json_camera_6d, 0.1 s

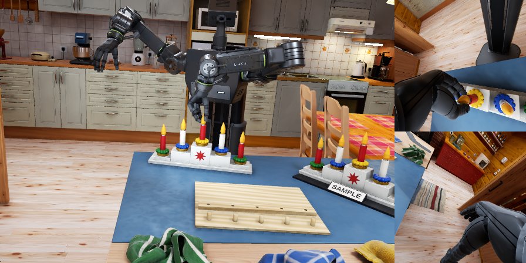R -345 -247 1355, -7 96 27, -42 22 -88, 81, tips 13 -10 103, 18 89 104, 3 90 105, -11 90 102, -24 88 86. L 22 -46 1292, 18 98 -3, 62 -14 -77, 13, tips 12 -25 104, 20 -51 105, 5 -50 105, -8 -35 47, -18 -34 43. Base. Camera 480, 7 -96 -26
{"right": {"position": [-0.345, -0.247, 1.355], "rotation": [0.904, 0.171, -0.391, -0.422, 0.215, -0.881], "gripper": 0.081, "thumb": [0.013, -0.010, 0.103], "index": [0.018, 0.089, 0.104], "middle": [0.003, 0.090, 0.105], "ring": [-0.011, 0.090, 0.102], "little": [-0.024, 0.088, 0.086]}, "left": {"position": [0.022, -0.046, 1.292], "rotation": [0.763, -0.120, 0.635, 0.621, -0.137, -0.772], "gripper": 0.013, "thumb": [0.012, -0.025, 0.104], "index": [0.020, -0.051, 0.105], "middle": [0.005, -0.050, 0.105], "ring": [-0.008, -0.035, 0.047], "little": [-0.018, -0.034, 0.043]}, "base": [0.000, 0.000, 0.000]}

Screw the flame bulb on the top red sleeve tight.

{"right": {"position": [-0.345, -0.247, 1.355], "rotation": [0.904, 0.171, -0.391, -0.422, 0.214, -0.881], "gripper": 0.081, "thumb": [0.013, -0.010, 0.103], "index": [0.018, 0.089, 0.104], "middle": [0.003, 0.090, 0.105], "ring": [-0.011, 0.090, 0.102], "little": [-0.024, 0.088, 0.086]}, "left": {"position": [0.022, -0.046, 1.294], "rotation": [0.997, 0.053, 0.052, 0.058, -0.111, -0.992], "gripper": 0.000, "thumb": [0.013, -0.036, 0.101], "index": [0.019, -0.047, 0.104], "middle": [0.005, -0.045, 0.103], "ring": [-0.008, -0.036, 0.047], "little": [-0.018, -0.035, 0.043]}, "base": [0.000, 0.000, 0.000]}
